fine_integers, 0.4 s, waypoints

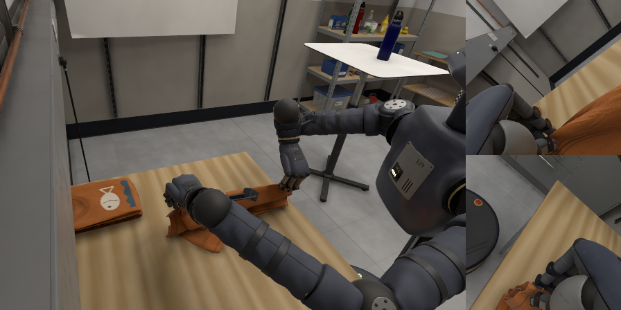R 409 -44 103, 8 -13 -99, -46 88 -15, 0, tips 16 37 125, 22 51 126, 4 49 127, -13 47 122, -28 49 110. L 698 85 117, 19 -32 -93, -43 82 -38, 0, tips 16 -36 125, 22 -52 126, 3 -51 126, -13 -47 122, -27 -49 109. Base. Camera 628 625 637, -5 -83 -55, -99 -1 11
40858,-4437,10293,-7371,29997,-2292,0,1552,3700,12510,2198,5055,12576,392,4916,12659,-1251,4693,12182,-2798,4920,10951,69799,8489,11708,-7107,28948,-5576,22,1631,-3637,12516,2197,-5187,12615,329,-5129,12642,-1257,-4724,12198,-2722,-4919,10916,0,0,0

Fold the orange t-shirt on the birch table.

39984,-2727,8584,-7317,29804,-3046,0,2232,8462,9612,1721,2249,11071,517,3377,11802,-1245,4756,12168,-2788,4916,10951,68610,10658,9504,-7095,28971,-5578,0,2211,-8439,9624,1798,-2369,11138,534,-3607,11800,-1257,-4717,12199,-2710,-4944,10914,-4,0,-3
